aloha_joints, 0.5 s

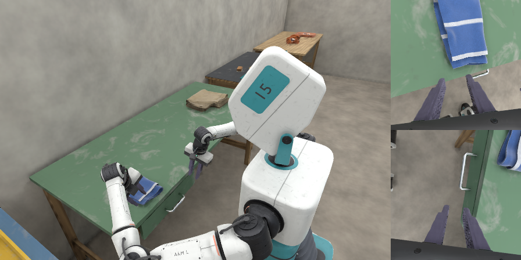R joints 77 27 -74 104 -110 98 -21, 481 -87 866, 20 1 -98, 98 6 20, 30. L joints 70 43 -53 83 -92 90 37, 563 199 906, 13 -41 -90, 0 -91 41, 45. Torso joints 292. Base. Camera -64 632 1681, 51 -69 -52, -81 -58 -2
[1.216, 0.746, -0.933, 1.448, -1.614, 1.563, 0.640, 0.35, 1.343, 0.477, -1.291, 1.813, -1.926, 1.714, -0.371, 0.24, 0.292, 0.000, 0.000, 0.000]

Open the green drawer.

[1.216, 0.746, -0.932, 1.448, -1.613, 1.563, 0.639, 0.35, 1.269, 0.256, -1.397, 1.573, -2.060, 1.584, -0.363, 0.24, 0.292, 0.000, 0.000, 0.000]
